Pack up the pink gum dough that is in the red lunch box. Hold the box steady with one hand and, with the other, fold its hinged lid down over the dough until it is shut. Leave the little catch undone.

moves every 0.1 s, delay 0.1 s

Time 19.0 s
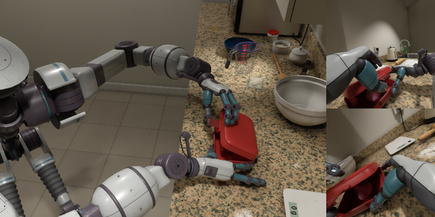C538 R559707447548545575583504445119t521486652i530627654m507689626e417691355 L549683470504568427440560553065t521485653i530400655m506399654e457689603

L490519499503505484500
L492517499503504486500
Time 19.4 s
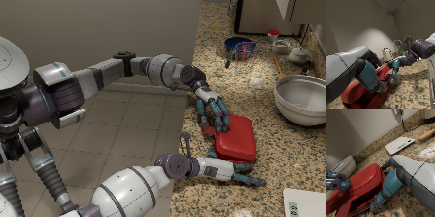C538 R559707447548545575583504445119t521486652i530627654m507689626e417691355 L546691469515569429459569559065t521485653i530400655m506399654e453701602

L497509499502502493500e497500501
L497508499502502494500e497501501
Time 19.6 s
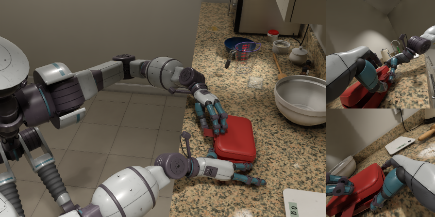C538 R559707447548545575583504445119t521486652i530627654m507689626e417691355 L545693469518569430465571561065t521485653i530400655m506399654e452703602

L497507499502502494500e497501501
L498507499501501494500t501500500e497499501
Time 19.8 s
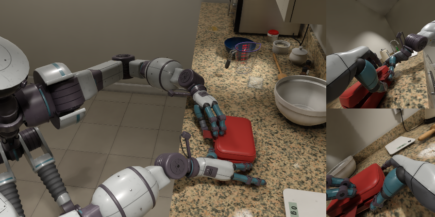C538 R559707447548545575583504445119t521486652i530627654m507689626e417691355 L544695469521569431469572563065t521485653i530400655m506399654e451704602

L498507500501501495500e497497502
L499505500501501497500
